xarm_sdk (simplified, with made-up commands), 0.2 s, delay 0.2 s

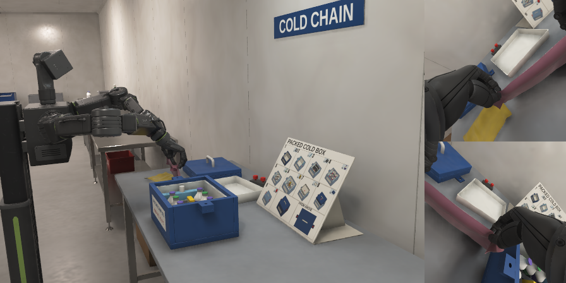R 525 -244 169, 1 0 -100, 100 -6 1, 1, tips 13 35 103, 17 48 105, 3 49 105, -10 45 103, -23 46 92. L 537 -66 168, 1 0 -100, -100 7 -1, 0, tips 12 -36 102, 17 -47 104, 3 -48 104, -11 -45 103, -23 -46 92. Base. Camera 120 -1801 563, 33 92 -18, 94 -35 -4
right.set_servo_cartesian([525.1, -243.5, 168.8, 179.6, 0.0, 86.3])
right.set_gripper_position(6)
right.move_thumb(13.4, 35.5, 102.7)
right.move_index(17.5, 47.9, 104.7)
right.move_middle(3.4, 49.4, 104.8)
right.move_ring(-10.4, 44.7, 102.6)
right.move_little(-23.1, 46.0, 92.1)
left.set_servo_cartesian([537.2, -66.3, 167.9, -179.7, 0.2, -93.7])
left.set_gripper_position(0)
left.move_thumb(12.2, -36.5, 101.8)
left.move_index(17.1, -47.5, 104.3)
left.move_middle(3.4, -47.9, 103.8)
left.move_ring(-10.7, -45.4, 102.5)
left.move_little(-23.1, -46.5, 92.0)
base.move(0.0, 0.0, 0.0)

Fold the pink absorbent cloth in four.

right.set_servo_cartesian([487.3, -241.9, 139.6, 179.9, 0.0, 86.3])
right.set_gripper_position(0)
right.move_thumb(14.1, 41.3, 100.7)
right.move_index(17.2, 42.9, 102.8)
right.move_middle(3.5, 47.8, 104.2)
right.move_ring(-10.4, 44.6, 102.5)
right.move_little(-23.0, 46.0, 92.1)
left.set_servo_cartesian([499.5, -64.4, 139.3, -180.0, 0.2, -93.8])
left.set_gripper_position(4)
left.move_thumb(13.4, -40.4, 100.3)
left.move_index(16.9, -43.5, 103.0)
left.move_middle(3.4, -48.2, 104.1)
left.move_ring(-10.7, -45.3, 102.5)
left.move_little(-23.0, -47.2, 92.0)
base.move(0.0, -0.1, 0.0)
